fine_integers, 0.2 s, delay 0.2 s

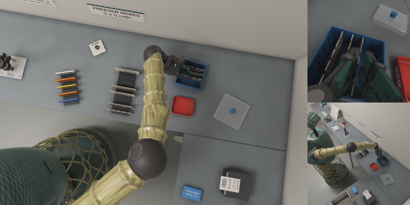R 929 4 859, 49 -60 -63, -78 -62 -1, 13. Camera 625 -121 1907, 8 10 -99, 82 -57 1
92915,430,85944,22947,-11080,10967,1299

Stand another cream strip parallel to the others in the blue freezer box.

92867,476,87791,22957,-11078,10951,1300
